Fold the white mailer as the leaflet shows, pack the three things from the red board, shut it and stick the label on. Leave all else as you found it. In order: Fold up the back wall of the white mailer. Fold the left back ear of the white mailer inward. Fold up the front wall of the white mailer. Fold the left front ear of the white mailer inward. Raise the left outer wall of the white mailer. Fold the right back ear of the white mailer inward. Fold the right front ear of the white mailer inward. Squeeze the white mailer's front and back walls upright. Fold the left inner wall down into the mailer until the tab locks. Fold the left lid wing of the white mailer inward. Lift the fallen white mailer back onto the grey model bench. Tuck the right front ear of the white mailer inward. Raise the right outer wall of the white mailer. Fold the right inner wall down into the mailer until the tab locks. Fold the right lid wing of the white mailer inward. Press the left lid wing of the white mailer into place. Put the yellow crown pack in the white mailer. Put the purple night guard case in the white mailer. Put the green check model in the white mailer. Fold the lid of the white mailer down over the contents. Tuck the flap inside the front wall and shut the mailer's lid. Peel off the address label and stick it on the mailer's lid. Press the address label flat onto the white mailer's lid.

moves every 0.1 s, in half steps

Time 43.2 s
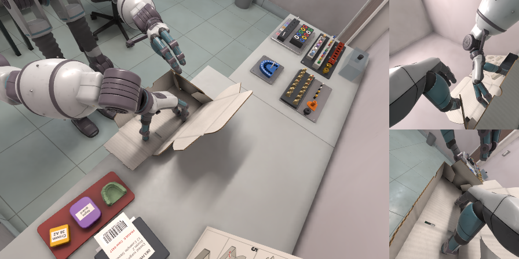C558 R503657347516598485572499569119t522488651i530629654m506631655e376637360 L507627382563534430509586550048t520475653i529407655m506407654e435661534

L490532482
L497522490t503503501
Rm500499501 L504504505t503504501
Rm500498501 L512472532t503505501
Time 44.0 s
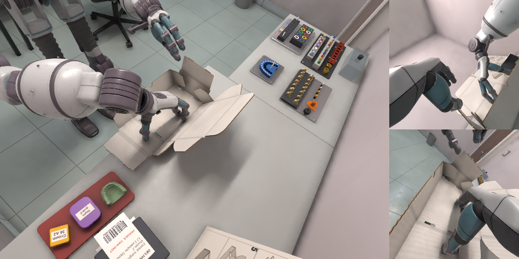C558 R503657347515598485572499569119t522487651i529629654m506631654e376637360 L506624398563535430509586551052t523479653i529407655m506407654e436657551

Rm500498500 Lt499499500
hold
Lt499498500
hold
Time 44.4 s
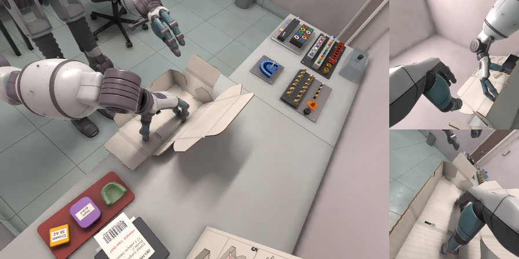C558 R503657347515598485572499569119t522488651i530630653m506630654e376637360 L506623400563535430509586550051t522478653i529407655m506407654e435657553

hold
Rm500499501 L502502499
L502502499
Ri501497501
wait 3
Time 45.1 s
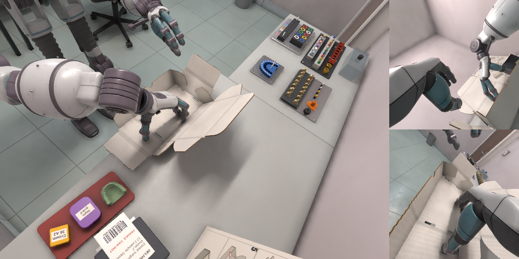C558 R503657347516598485572499569119t522488651i530630653m506630655e376637360 L506623401563535430509586550050t522477653i529407655m506407654e435657553

hold
R502516499498500504500m499499500 L508504475515508503500t499501500i500499500m500498500
R503512500492500509500 L512508453531516505500t499505500i500495500m500495500e683454517
R504500502491502511500 L520510446538520507500t500508500i500492500m500492500e707436501
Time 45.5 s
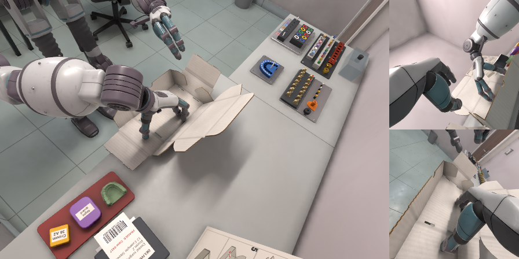C558 R503656347513598482572503569119t526490651i530630653m505630654e377636360 L507624394557545431511579561056t521480653i529404655m506403654e452653555

R503486500t497497501m500499501 L518518447539520509500t500509500i500492500m500492500e687428484
R497470497t496504502i501494502m501498500 L512514447541520507500e668424469
R483464483506504498500t496513501i500493501m501495500 L511514446541522507500e651422452
R465472469518510490500t498515501i499492500m500492500 L511518446542524509500e632426439
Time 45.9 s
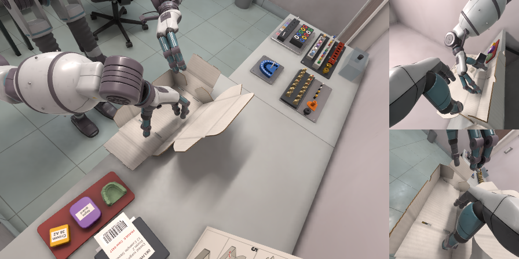C558 R501650345512598484574502568105t522498653i531622655m506626655e378634358 L510629383545566440518559578070t521487653i530397655m506397654e487639548

R455484457528514487500t499511500i499492499m500491500 L516524444545524509500e612432425
R454486450531516484500t500509500i499491500m500490500 L517526443545524509500e590442412
R456488446531518484500t500509500i500491500m500490500 L516532444543526510500e576442408
R457492447531520487500t500510500i500490500m500489500 L515540453543526510500e570438413
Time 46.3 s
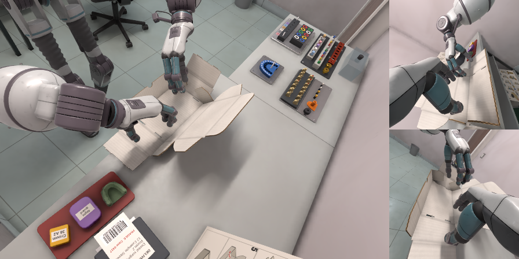C558 R492647336523597504580479556081t521511653i530610655m506613655e368637359 L512636373532585457530534589070t521487653i530397655m506397654e506626531

R463490448532520488500t500510500i500489500m500489500 L518542463542524512500e563436420
R468494448531520490500t500509500i500489500m500489500 L519550473539522511500
R474500448529520491500t500508500i500489500m500489500e490514516 L518558482536522511500
R478500447530522492500t500508500i500490500m500489500 L516562488535522513500
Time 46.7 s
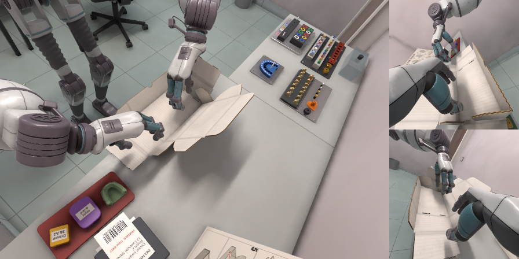C558 R486645325532592521585462537055t521522654i530596655m506599655e363639362 L516647368520595478544511589070t521487653i530397655m506397654e517615515

R488502449530522495500t500507500i500495500m500490500 L513558497526516509500
R497504450527520498500t500502500i500494500m500495500 L504542499512508505500
R508508454527520501500t500503500m500495500 L500534503
R517510459528520505500t501504499i500495499m500498499 L498530501
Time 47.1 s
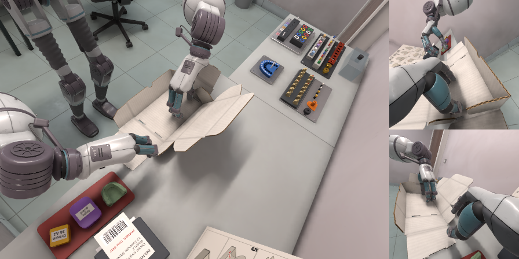C558 R487645315537586536589456515042t521527654i530589655m506590655e365640362 L517656368516598486548505587070t521487653i530397655m506397654e517613509

R528512462528520508500t500501500i500499500m500499500 L500524500
R537514463526518509500t500502500i500498500m500499500
R545518467526518509500t500507499i500495500m500497500
R552516471526518512500t500499500i500501500m500499500 Lt502500500
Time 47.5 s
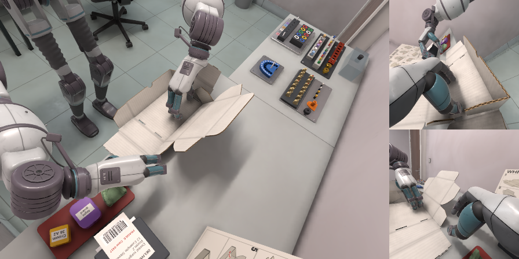C558 R493647309537580547592460497036t522530653i530586655m506588654e374637360 L516657368517598487548504588071t520488653i530397655m506397654e517614508

R555516479525518513500i500502500 L503516500t502499500
R557514483525518513500
R558514487526518515500 Lt503499500
R557512493526518515500 Lt503499501
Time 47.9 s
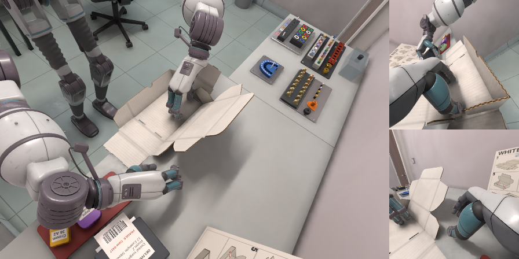C558 R505650306536574558593472478040t521528653i530588655m506588654e385633358 L516657369517598487548503588071t520488653i530397655m506397654e517613508

R554512501524518516500
R549512511526520518500 Lt503499501
R541506520526522518500
R532504531527524519500
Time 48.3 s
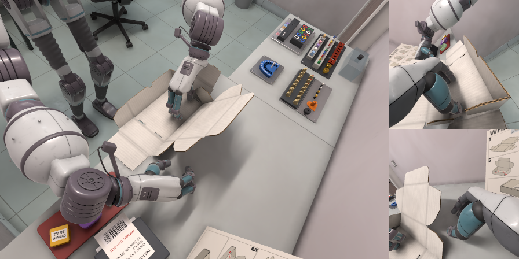C558 R515651309536565567591492459040t521528653i530588655m506588654e392632359 L517657368517598487548503588071t521488653i530397655m506397654e517613508

R522502531520520514500 Lt503499500
R512500516511510506500 Lt504499500
hold
hold
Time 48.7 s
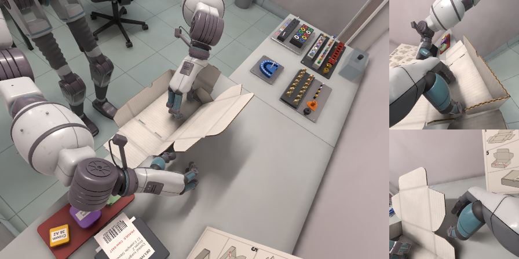C558 R518651313537561570588500453040t521528653i530588655m506588654e391634362 L517657368517598487548503588071t521488653i530397655m506397654e517613508

Lt504499501
hold
hold
R503504497
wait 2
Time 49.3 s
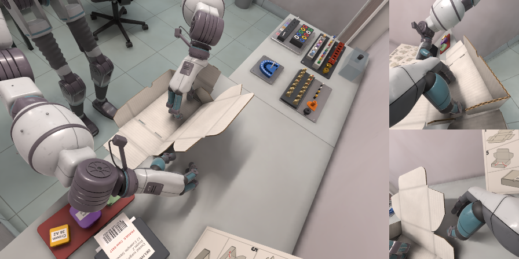C558 R518651313537561570588500453040t521528653i530588655m506588654e392634362 L517657368517598487548503588070t521488653i530397655m506397654e517613508

hold
R497506500500498500500 L501518502t504498500
R490510503500496500500t500499500i500501500m500501500
R462508517504498499500 Lt505498500
R441502532509502498500 L500518500
